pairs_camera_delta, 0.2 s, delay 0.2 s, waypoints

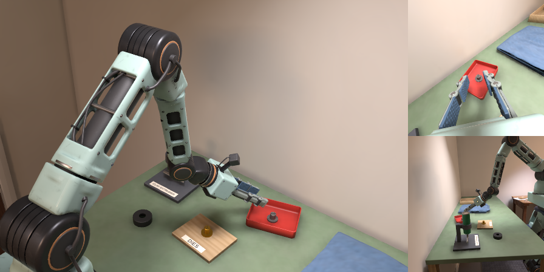R 150 171 1172, 74 37 56, 35 50 -79, 42. Base. Camera 1668, 3 -85 -52

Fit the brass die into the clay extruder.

position x=-49 y=+2 z=-17 rotation rx=-0.1 ry=-1.0 rz=-1.5 grip=+3 | base forward=-1 left=+0 turn_left=+0.0
